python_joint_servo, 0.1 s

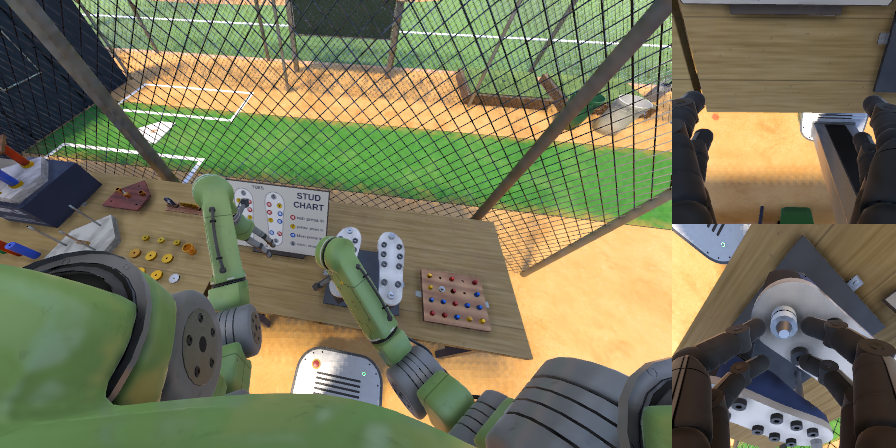R joints -45 -10 31 91 111 148 118, 363 31 196, 10 -10 -99, 73 69 0, 28, tips 18 -22 146, 18 22 146, -18 21 147, -18 -21 146. L joints 26 -32 79 68 66 -155 130, 397 352 286, 0 0 -100, 0 -100 0, 126, tips 18 74 147, 18 -74 147, -18 -74 147, -18 74 147. Torso joints 824. Base. Camera 103 14 919, 56 10 -82, 18 -98 0
right.servo_j([-0.779, -0.172, 0.543, 1.597, 1.938, 2.581, 2.054])
right.gripper.move(0.028)
right.move_thumb(0.018, -0.022, 0.146)
right.move_index(0.018, 0.022, 0.146)
right.move_middle(-0.018, 0.021, 0.147)
right.move_ring(-0.018, -0.021, 0.146)
left.servo_j([0.452, -0.553, 1.378, 1.193, 1.155, -2.708, 2.273])
left.gripper.move(0.126)
left.move_thumb(0.018, 0.074, 0.147)
left.move_index(0.018, -0.074, 0.147)
left.move_middle(-0.018, -0.074, 0.147)
left.move_ring(-0.018, 0.074, 0.147)
torso.move(0.824)
base.move(0.000, 0.000, 0.000)

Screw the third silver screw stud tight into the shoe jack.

right.servo_j([-0.772, -0.211, 0.565, 1.615, 2.074, 2.436, 1.650])
right.move_thumb(0.018, -0.023, 0.146)
right.move_ring(-0.018, -0.022, 0.147)
left.servo_j([0.452, -0.553, 1.378, 1.192, 1.155, -2.708, 2.274])
